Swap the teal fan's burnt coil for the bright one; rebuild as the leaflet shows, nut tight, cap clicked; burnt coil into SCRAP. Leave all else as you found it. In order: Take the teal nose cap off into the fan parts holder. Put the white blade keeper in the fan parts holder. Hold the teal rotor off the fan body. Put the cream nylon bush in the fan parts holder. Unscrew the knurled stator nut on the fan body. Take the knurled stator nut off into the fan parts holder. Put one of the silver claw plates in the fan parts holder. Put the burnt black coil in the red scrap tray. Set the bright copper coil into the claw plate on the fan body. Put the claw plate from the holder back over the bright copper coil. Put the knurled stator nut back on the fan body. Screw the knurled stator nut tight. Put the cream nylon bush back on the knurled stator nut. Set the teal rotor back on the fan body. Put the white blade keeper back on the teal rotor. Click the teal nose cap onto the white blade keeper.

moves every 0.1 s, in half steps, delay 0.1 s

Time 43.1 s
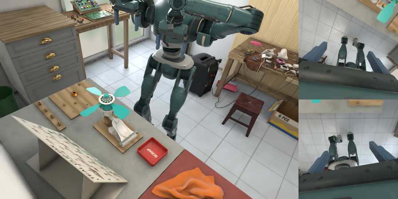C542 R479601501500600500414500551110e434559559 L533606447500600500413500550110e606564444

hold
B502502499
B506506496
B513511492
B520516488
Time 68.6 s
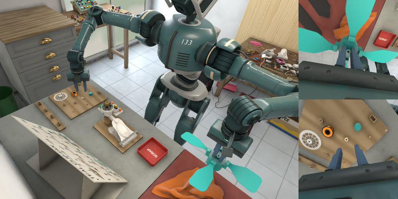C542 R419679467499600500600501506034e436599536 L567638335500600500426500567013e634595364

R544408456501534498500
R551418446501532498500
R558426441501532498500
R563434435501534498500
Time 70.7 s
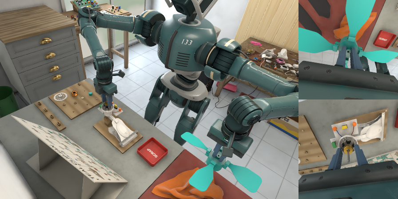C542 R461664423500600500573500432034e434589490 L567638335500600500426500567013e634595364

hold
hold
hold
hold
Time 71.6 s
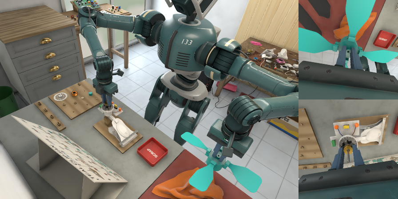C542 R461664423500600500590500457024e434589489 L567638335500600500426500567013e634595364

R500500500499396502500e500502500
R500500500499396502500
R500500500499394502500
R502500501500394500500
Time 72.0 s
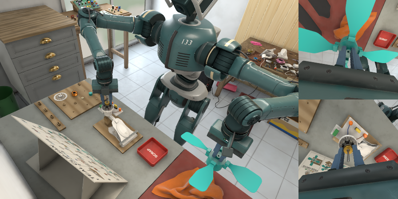C542 R461664423500600500597500524024e434589489 L567638335500600500426500567013e634595364

R502500501500396500500e499502502
R502500501497396500500
R502500501497396500500
R502500501500396500500
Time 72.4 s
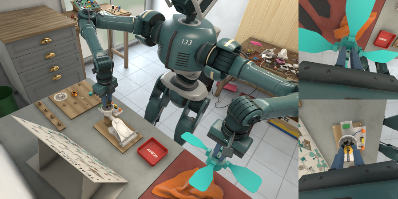C542 R461664423500600500543500590024e434591490 L567638335500600500426500567013e634595364

R502500501500394500500e500500500
R502500501500394500500
R502500501498396499500
R500500503498396499500
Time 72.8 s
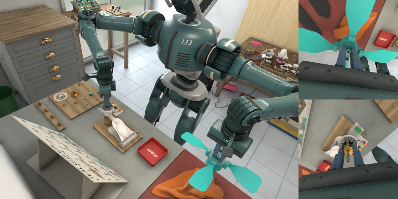C542 R461664423500600501467499594024e434592490 L567638335500600500426500567013e634595364

R500500503497396500500e499500504
R500500503497394500500
R500500503500396500500
R500500503500396500500
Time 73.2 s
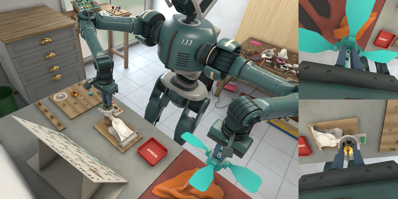C542 R461664423500600500414500552024e433592490 L567638335500600500426500567013e634595364

R500500503500418500500
R500500503500460500500
hold
hold
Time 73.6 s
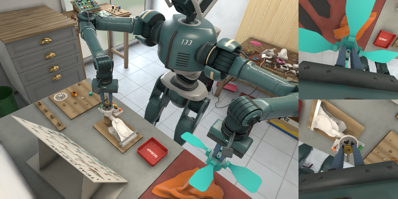C542 R461664423500600500400500497024e433594491 L567638335500600500426500567013e634595364

R500500503500502500510
R500500503500502500507
hold
hold
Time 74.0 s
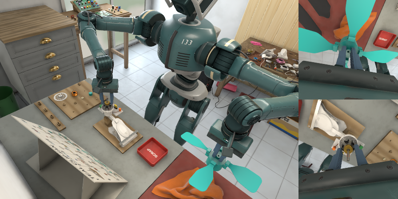C542 R461664424500600500400500498031e433594491 L567638335500600500426500567013e634595364

R498500499500508500500
R498500499501546498500e501492498
R500500500501588498500
R501500498502606501500
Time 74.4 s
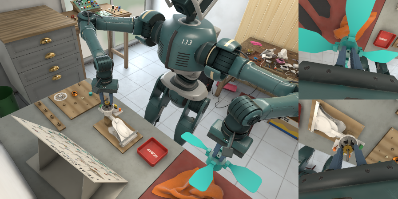C542 R461664423501600500402501521031e433593491 L567638335500600500426500567013e634595364

R500500500502610501500
R500500500500612500500e501492498
R500500500501612498500
R500500500501610498500
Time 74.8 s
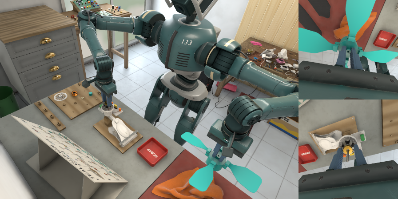C542 R461664423500600500450500587031e433592490 L567638335500600500426500567013e634595364

R500500500500610500500
R500500500500612500500e503492497
R500500500500612500500
R500500500500612500500
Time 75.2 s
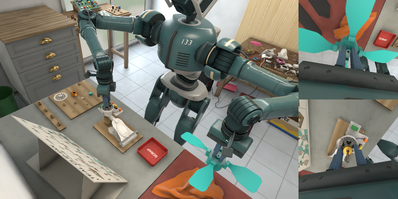C542 R461664423500600500520500598031e434591490 L567638335500600500426500567013e634595364

R500500500501610498500
R500500500501610498500e503490497
R500500500500612500500
R500500500502612501500
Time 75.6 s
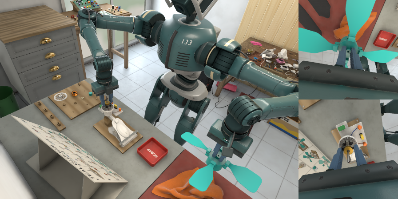C542 R461664423500600500591500542031e434589490 L567638335500600500426500567013e634595364

R500500500503612500500
R500500500500612500500
R500500500500610500500
R500500500500610500500e503490497
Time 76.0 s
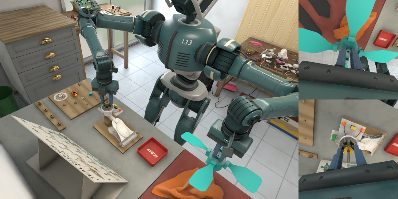C542 R461664423500600500592500461031e434589490 L567638335500600500426500567013e634595364

R500500500500612500500
R500500500501612498500
R500500500501612498500
R500500500502612501500e504488495
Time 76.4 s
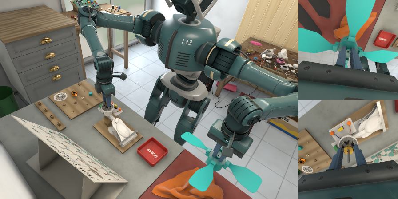C542 R461664423500600500533500406031e434587490 L567638335500600500426500567013e634595364

R500500500502612501500
R500500500501610498500
R500500500500604500500
R500500500500566500500e504490495
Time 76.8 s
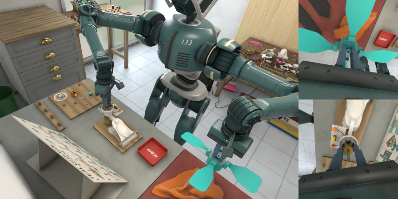C542 R461664423500600500462500408031e435586489 L567638335500600500426500567013e634595364

hold
hold
hold
R499500502500500500500
hold
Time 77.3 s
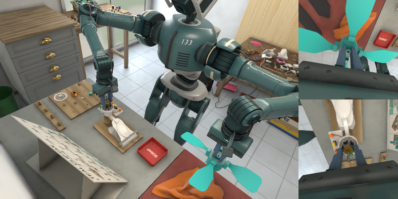C542 R461664423500600500437500423031e435585489 L567638335500600500426500567013e634595364

R500500500500500500469
hold
hold
hold
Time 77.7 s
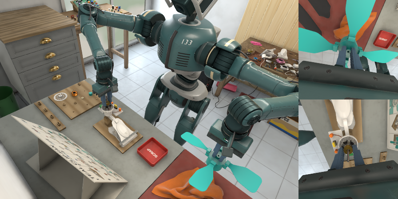C542 R461664423500600500436500423024e435585489 L567638335500600500426500567013e634595364

R500500500500474500500
R500500500500430500500
R500500500500400500500
R502500501500392500500
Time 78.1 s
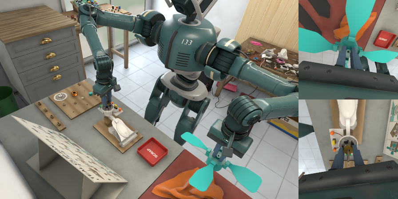C542 R461664423500600500466500406023e435586489 L567638335500600500426500567013e634595364

R502500501500388500500e499504502
R502500501498388499500
R502500501498388499500
R502500501497388500500
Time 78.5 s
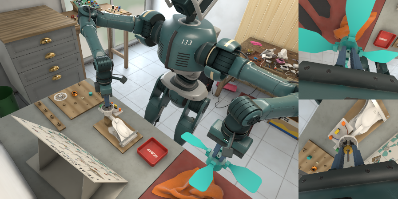C542 R461664423500600501546500411023e434588489 L567638335500600500426500567013e634595364

R502500501497390500500e498502506
R500500503500390500500
R500500503500388500500
R500500503500388500500
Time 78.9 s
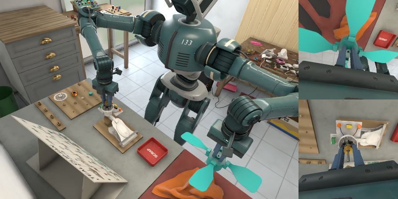C542 R461664423500600500594500465023e434588489 L567638335500600500426500567013e634595364

R500500503500388500500e499504502
R500500503500390500500
R500500503500390500500
R500500503500388500500
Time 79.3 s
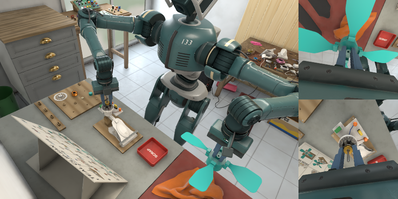C542 R461664423500600500584500554023e434591490 L567638335500600500426500567013e634595364

R499500502500388500500e500500500
R499500502497388500500
R499500502497390500500
R499500502499390502500
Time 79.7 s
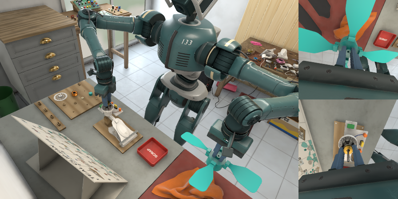C542 R461664423500600500526500597023e434591490 L567638335500600500426500567013e634595364

R499500502499388502500e500500500
R499500502500388500500
R499500502500388500500
R500500500498388499500
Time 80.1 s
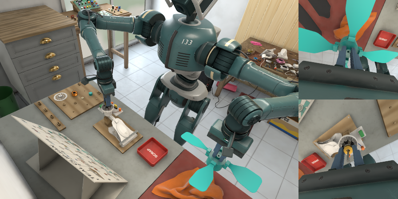C542 R461664423500600500446500584023e433592490 L567638335500600500426500567013e634595364

R500500500498388499500e500504500
R500500500497390500500
R500500500498414499500
R500500500500458500500
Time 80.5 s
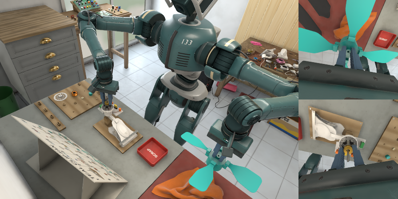C542 R461664423500600500401500516023e433593490 L567638335500600500426500567013e634595364

hold
hold
R500500500500500500510
R500500500500500500508
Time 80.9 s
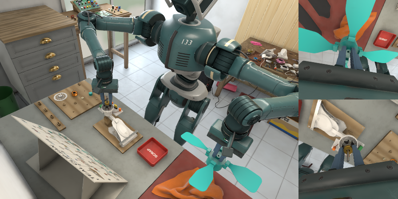C542 R461664423500600500400500498023e433594491 L567638335500600500426500567013e634595364

hold
hold
R500500500500508500500
R500500500500546500500
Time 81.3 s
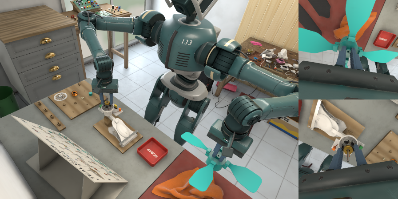C542 R461664423500600500400500499031e433594491 L567638335500600500426500567013e634595364

R500500500500588500500e501492498
R500500500500606500500
R500500500501612498500
R500500500501612498500
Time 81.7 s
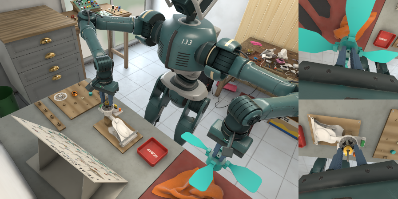C542 R461664423500600500419500558031e433593490 L567638335500600500426500567013e634595364

R500500500500612500500e503492497
R500500500500612500500
R500500500501612498500
R500500500501610498500
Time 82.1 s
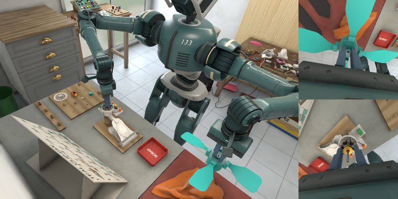C542 R461664423500600500479500598031e434592490 L567638335500600500426500567013e634595364

R500500500500610500500e501492498
R500500500502610501500
R500500500501612498500 L500500500
R500502500501612498500e503492497
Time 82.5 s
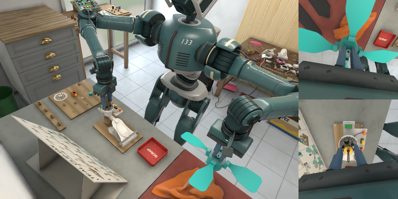C542 R461664423500600500566500575031e434591490 L567638335500600500426500567013e634595364

R500500500500612500500
R500498500502612501500
R499500502500612500500
R500500500500610500500
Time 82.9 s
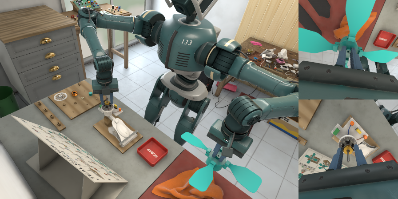C542 R461664423500600500599500511031e434589490 L567638335500600500426500567013e634595364

R500500500500610500500e503490497
R500500500503610500500
R500500500501612498500
R500500500500612500500
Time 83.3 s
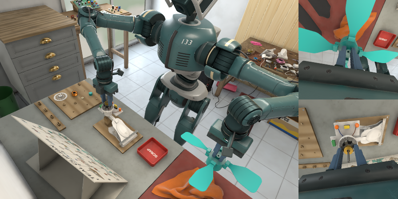C542 R461664423500600500568500427031e434588489 L567638335500600500426500567013e634595364

R499500502500612500500
R500500500501612498500e504490495
R500500500501612498500
R500500500502610501500
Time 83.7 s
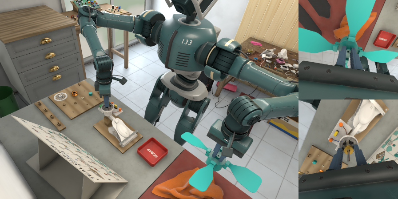C542 R461664423500600500501500400031e435587489 L567638335500600500426500567013e634595364

R502500501502604501500
R500500500500564500500
R500500500500522500500
R500500500500504500500
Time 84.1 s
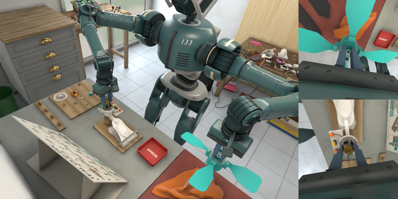C542 R461664423500600500437500422031e435585489 L567638335500600500426500567013e634595364

hold
R500500500500500500469
hold
hold
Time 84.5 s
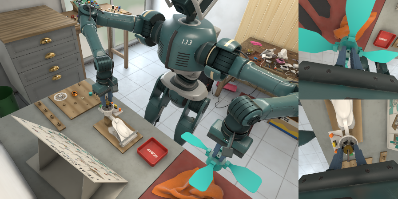C542 R461664423500600500436500423024e435585489 L567638335500600500426500567013e634595364

hold
R500500500500492500500
R500500500500452500500e500498500
R500500500500412500500
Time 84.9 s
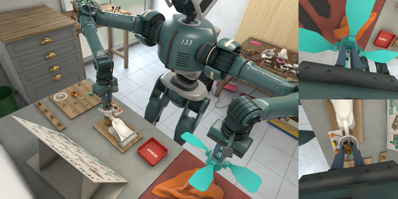C542 R461664423500600500442500419024e435585489 L567638335500600500426500567013e634595364

R500500500500394500500
R502500501500388500500
R502500501500388500500e499504502
R502500501498388499500
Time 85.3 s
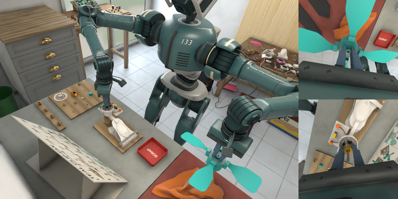C542 R461664423500600500506500400024e435587489 L567638335500600500426500567013e634595364

R502500501498390499500
R502500501498390499500
R502500501498388499500e500504500
R500500503498388499500
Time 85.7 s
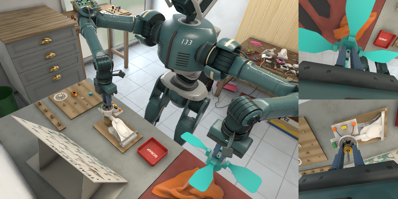C542 R461664423500600501578500438024e434589489 L567638335500600500426500567013e634595364

R500500503498388499500
R500500503498388499500
R500500503498390499500e500504500
R500500503500388500500
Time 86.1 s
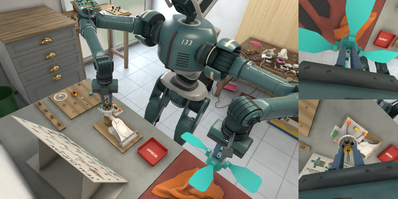C542 R461664423500600500599500516024e434590490 L567638335500600500426500567013e634595364

R500500503500388500500
R499500502500390500500
R499500502500390500500e499502502
R499500502497388500500
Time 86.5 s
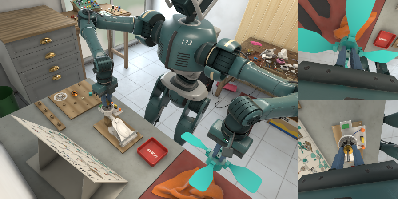C542 R461664423500600500555500584023e434591490 L567638335500600500426500567013e634595364

R499500502497388500500
R499500502499388502500
R499500502499388502500e501498498
R499500502499388502500
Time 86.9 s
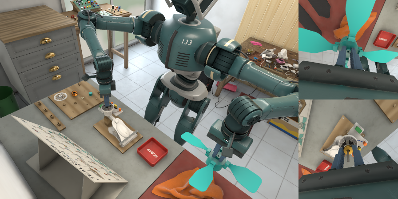C542 R461664423500600500475500597023e433592490 L567638335500600500426500567013e634595364

R500500500499388502500
R500500500500388500500
R500500500498390499500
R500500500498396499500e500502500
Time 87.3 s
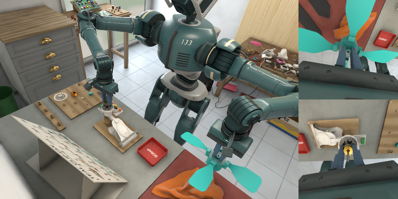C542 R461664423500600501407500536023e433593490 L567638335500600500426500567013e634595364

R500500500500434500500
hold
hold
hold
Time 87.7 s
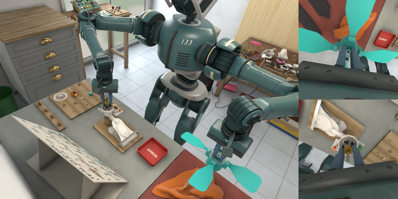C542 R461664423500600501400500498023e433593490 L567638335500600500426500567013e634595364

R500500500500500500510
R500500500500500500508
hold
hold
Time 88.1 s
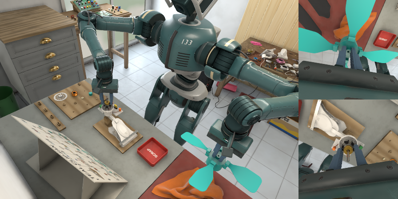C542 R461664423500600501400500498031e433593490 L567638335500600500426500567013e634595364

R500500500500526500500
R500500500500570500500
R500500500500600500500
R500500500500610500500e501494498
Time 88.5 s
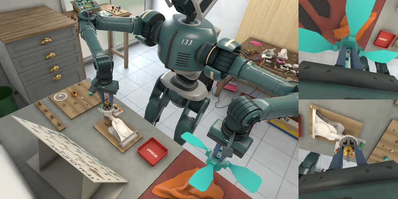C542 R461664423500600500405500531031e433593490 L567638335500600500426500567013e634595364

R500500500500610500500
R500500500501610498500
R500500500501610498500e501494498
R499500502500612500500
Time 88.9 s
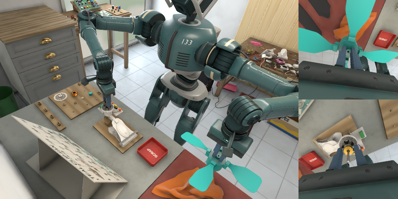C542 R461664423500600501468500595031e434592490 L567638335500600500426500567013e634595364

R500500500500612500500
R500500500500610500500
R500500500500612500500e503490497
R500500500500612500500
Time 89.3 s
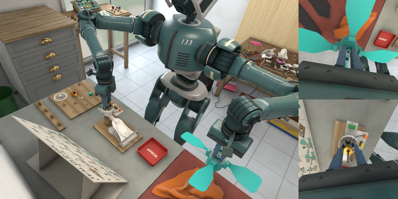C542 R461664423500600500549500587031e434591490 L567638335500600500426500567013e634595364

R502500501501612498500
R502500501501612498500
R500500500500610500500e503492497
R500500500502610501500
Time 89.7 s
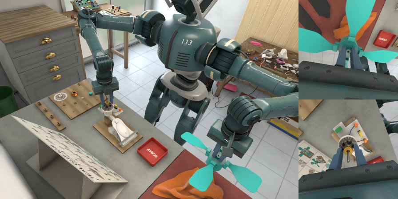C542 R461664423500600500595500532031e434590490 L567638335500600500426500567013e634595364

R500498500501612498500
R498500499501612498500
R498500499500612500500e503490497
R500500500502610501500
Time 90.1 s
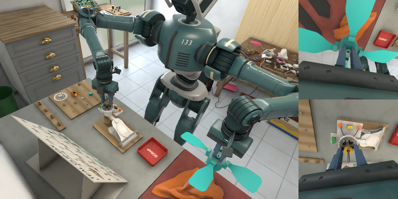C542 R461664423501600500587500452031e434589490 L567638335500600500426500567013e634595364

R502500501502612501500
R499500502500612500500
R499500502500612500500e503488500
R500500500501612498500
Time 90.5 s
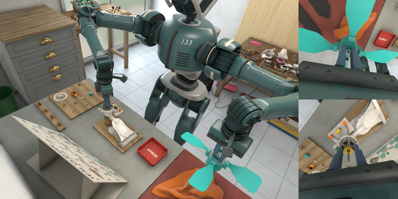C542 R461664423500600500512500401031e435587489 L567638335500600500426500567013e634595364

R501500498501612498500
R500500500500610500500
R500500500500586500500
R500500500500542500500
